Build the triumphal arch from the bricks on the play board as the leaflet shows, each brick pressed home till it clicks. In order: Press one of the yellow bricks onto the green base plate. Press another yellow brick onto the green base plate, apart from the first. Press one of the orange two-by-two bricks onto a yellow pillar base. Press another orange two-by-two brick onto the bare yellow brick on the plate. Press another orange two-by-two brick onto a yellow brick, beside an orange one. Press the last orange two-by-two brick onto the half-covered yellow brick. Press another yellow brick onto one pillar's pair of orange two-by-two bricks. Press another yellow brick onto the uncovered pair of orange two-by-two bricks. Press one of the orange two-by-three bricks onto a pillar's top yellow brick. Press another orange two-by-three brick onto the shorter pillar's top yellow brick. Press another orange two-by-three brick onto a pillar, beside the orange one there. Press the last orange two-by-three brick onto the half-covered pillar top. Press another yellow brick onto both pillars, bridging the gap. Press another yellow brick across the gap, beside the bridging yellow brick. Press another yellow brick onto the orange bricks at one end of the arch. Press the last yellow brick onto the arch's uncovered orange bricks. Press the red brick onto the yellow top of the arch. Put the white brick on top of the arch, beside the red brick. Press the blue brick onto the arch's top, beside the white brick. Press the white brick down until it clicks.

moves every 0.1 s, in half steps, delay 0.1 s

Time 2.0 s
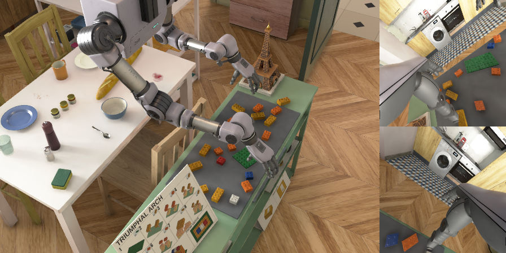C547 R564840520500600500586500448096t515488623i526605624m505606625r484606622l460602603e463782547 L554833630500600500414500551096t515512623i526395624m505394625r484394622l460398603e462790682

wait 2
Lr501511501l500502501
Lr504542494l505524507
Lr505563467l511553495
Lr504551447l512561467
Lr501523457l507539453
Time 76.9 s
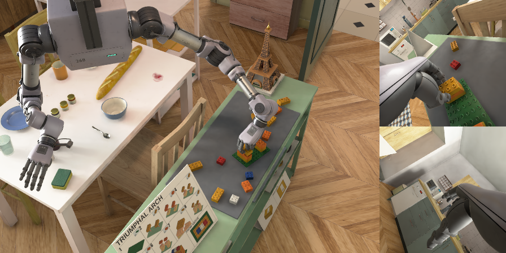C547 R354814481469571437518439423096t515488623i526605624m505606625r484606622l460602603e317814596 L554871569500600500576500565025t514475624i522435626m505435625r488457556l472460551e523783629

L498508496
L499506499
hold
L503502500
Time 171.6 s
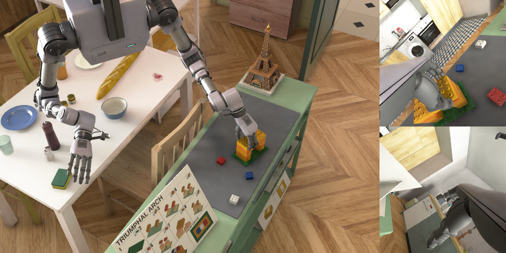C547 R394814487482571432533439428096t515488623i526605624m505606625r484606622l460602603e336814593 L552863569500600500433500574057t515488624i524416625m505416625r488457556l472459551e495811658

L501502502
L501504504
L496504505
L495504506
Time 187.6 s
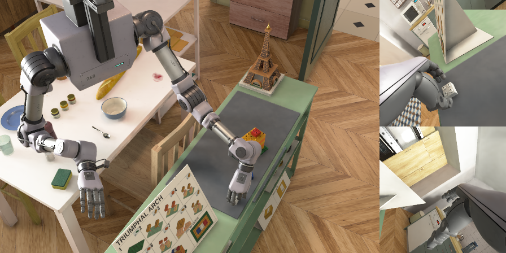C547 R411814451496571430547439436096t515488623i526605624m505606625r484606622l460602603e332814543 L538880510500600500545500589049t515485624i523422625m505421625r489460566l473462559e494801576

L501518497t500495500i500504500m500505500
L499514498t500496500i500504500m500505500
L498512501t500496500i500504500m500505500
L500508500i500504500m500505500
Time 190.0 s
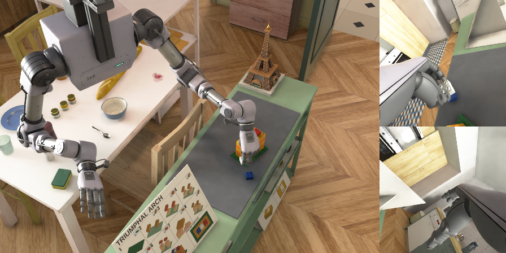C547 R411814451496571430547439436096t515488623i526605624m505606625r484606622l460602603e332814542 L551859548500600500478500598025t515474624i522433625m505434625r488458556l472461552e491808631

L523474568500464500500
L523478568500464500500
L523482568500466500500
L523486568500464500500
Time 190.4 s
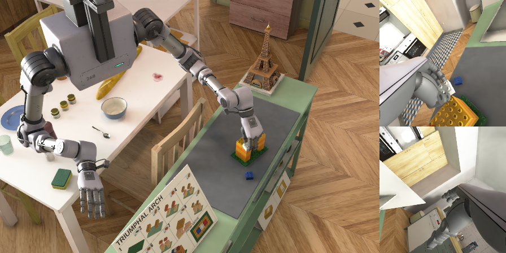C547 R411814451496571430547439436096t515488623i526605624m505606625r484606622l460602603e332814542 L555854561500600500457500590025t515474624i522433625m505434625r488457556l472460551e493801644

L520490561500468500500
L516494552500472500500
L512496536500480500500
L509498525500486500500
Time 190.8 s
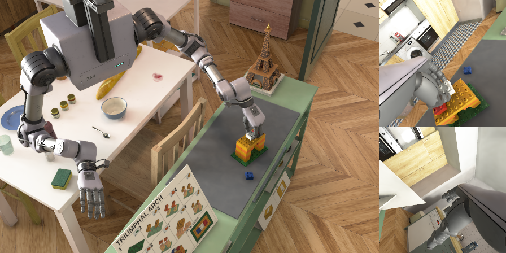C547 R411814451496571430547439436096t515488623i526605624m505606625r484606622l460602603e332814542 L559852574500600500437500578025t515474624i522433625m505434625r488457556l472460551e496791657

L506502513
L502506505
hold
hold
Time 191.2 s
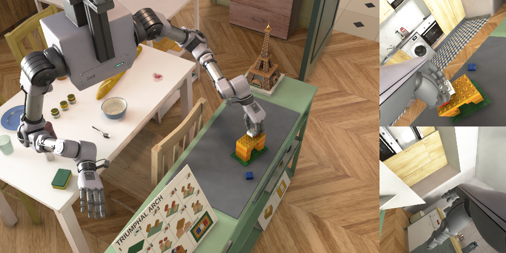C547 R411814451496571430547439436096t515488623i526605624m505606625r484606622l460602603e332814543 L561852577500600500432500574025t515474624i522433625m505434625r488457556l472460551e496789660

hold
L498504501496504502500
L498510501493508503500
L499518503495508502500
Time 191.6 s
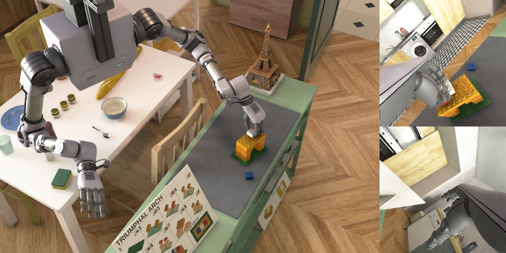C547 R411814451496571430547439436096t515488623i526605624m505606625r484606622l460602603e332814543 L560852577500600499433501574025t515474624i522433625m505434625r488457556l472460551e496789660

L500524500
L499522498
L500518500
L502512504
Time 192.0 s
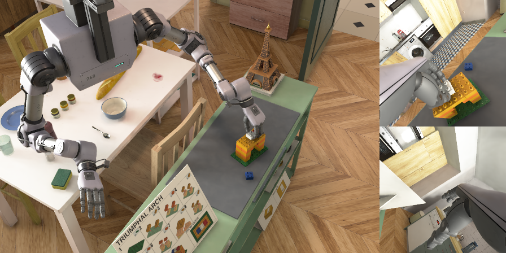C547 R411814451496571430547439436096t515488623i526605624m505606625r484606622l460602603e332814543 L560857577499600497436502577025t515474624i522433625m505434625r488457556l472460551e495791659

L503508503
L503504501
L503504501
hold
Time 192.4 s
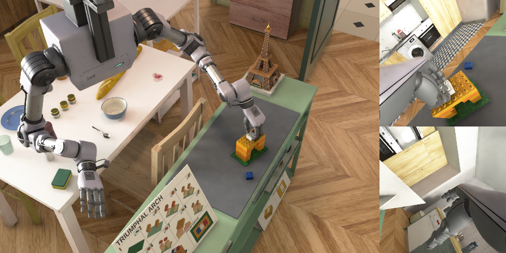C547 R411814451496571430547439436096t515488623i526605624m505606625r484606622l460602603e332814543 L561858577499600496436502577025t515474624i522433625m505434625r488457556l472460551e494792658

L502504504
L498504505
L496506506
L497506503
L497506499
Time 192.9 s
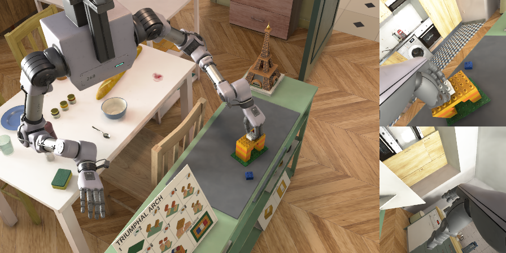C547 R411814451496571430547439436096t515488623i526605624m505606625r484606622l460602603e332814543 L561858577499600496436502577025t515474624i522433625m505434625r488457556l472460551e494791659

L498510501501498502500
L497514503
L496520506502498504500
L495528509
